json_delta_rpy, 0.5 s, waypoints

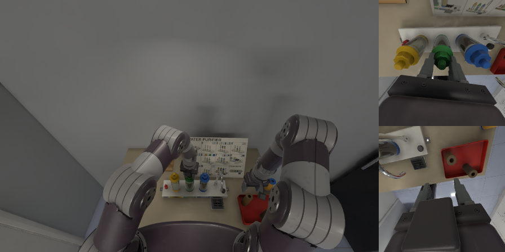R 332 -304 273, 0 0 -100, 0 -100 0, 59. L 434 1 202, -1 0 -100, -20 -98 0, 37. Base. Camera 23 -2 1015, 71 1 -70, 1 -100 0

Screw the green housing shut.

{"right": {"position": {"x": 0.3, "y": 0.5, "z": 0.1}, "rotation": {"roll": -0.1, "pitch": -0.1, "yaw": 0.3}}, "left": {"position": {"x": 1.2, "y": 0.2, "z": 0.2}, "rotation": {"roll": 0.1, "pitch": 0.1, "yaw": 6.8}, "grip": 0.52}, "base": {"forward": 0.6, "left": 0.6, "turn_left": 0.0}}
